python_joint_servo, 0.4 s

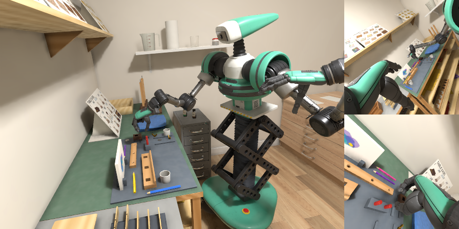R joints 49 7 -36 87 -14 -101 47, 607 -135 880, 1 -24 -97, 89 -43 11, 28, tips 15 25 124, 24 68 126, 6 68 126, -10 40 66, -22 39 59. L joints -4 49 69 109 122 -107 -40, 291 433 1109, 28 -40 -87, -49 72 -49, 96, tips 15 12 123, 21 -106 124, 4 -106 125, -13 -107 122, -28 -104 102. Torso joints 230. Base. Camera 865 849 1315, -39 -86 -34, -90 44 -8
right.servo_j([0.852, 0.128, -0.626, 1.520, -0.246, -1.757, 0.823])
right.gripper.move(0.028)
right.move_thumb(0.015, 0.025, 0.124)
right.move_index(0.024, 0.068, 0.126)
right.move_middle(0.006, 0.068, 0.126)
right.move_ring(-0.010, 0.040, 0.066)
right.move_little(-0.022, 0.039, 0.059)
left.servo_j([-0.068, 0.862, 1.203, 1.907, 2.137, -1.865, -0.694])
left.gripper.move(0.096)
left.move_thumb(0.015, 0.012, 0.123)
left.move_index(0.021, -0.106, 0.124)
left.move_middle(0.004, -0.106, 0.125)
left.move_ring(-0.013, -0.107, 0.122)
left.move_little(-0.028, -0.104, 0.102)
torso.move(0.230)
base.move(0.000, 0.000, 0.000)

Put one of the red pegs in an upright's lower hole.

right.servo_j([0.899, 0.032, -0.662, 1.380, -0.213, -1.785, 0.762])
right.move_ring(-0.010, 0.040, 0.065)
right.move_little(-0.021, 0.038, 0.059)
left.servo_j([-0.068, 0.862, 1.203, 1.907, 2.138, -1.865, -0.693])
